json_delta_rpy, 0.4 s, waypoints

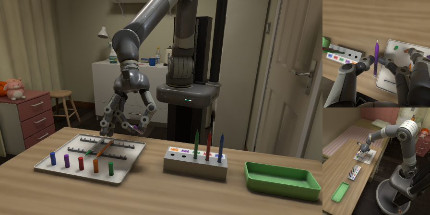R 617 87 140, 36 37 -86, 44 -88 -19, 6, tips 0 -16 175, 30 95 176, 0 14 177, -30 95 176. Camera 1128 422 406, -85 -42 -32, -45 89 2

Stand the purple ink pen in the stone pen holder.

{"arm": {"position": {"x": -12.9, "y": 50.0, "z": 9.6}, "rotation": {"roll": 13.8, "pitch": -19.8, "yaw": 3.8}, "grip": 0.00, "thumb": {"thumb_x": 0.0, "thumb_y": 9.4, "thumb_z": -3.5}, "index": {"index_x": 0.0, "index_y": -0.4, "index_z": 0.2}, "middle": {"middle_x": 0.0, "middle_y": -15.0, "middle_z": -6.2}, "ring": {"ring_x": 0.0, "ring_y": 0.1, "ring_z": -0.1}}}
